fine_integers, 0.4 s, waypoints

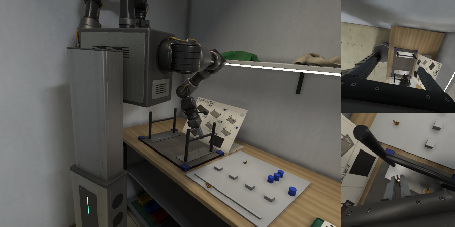R 454 -217 115, 12 -44 -89, -97 -26 -1, 12. L 451 259 643, 0 0 -100, 90 -44 0, 110. Base. Camera -601 -594 573, 83 47 -29, 51 -86 6
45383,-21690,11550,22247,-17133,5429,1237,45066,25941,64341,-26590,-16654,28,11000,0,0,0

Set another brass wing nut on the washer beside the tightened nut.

45701,-21582,5457,23025,-17656,4062,0,44999,26011,64350,-26590,-16655,24,11000,3,0,-1
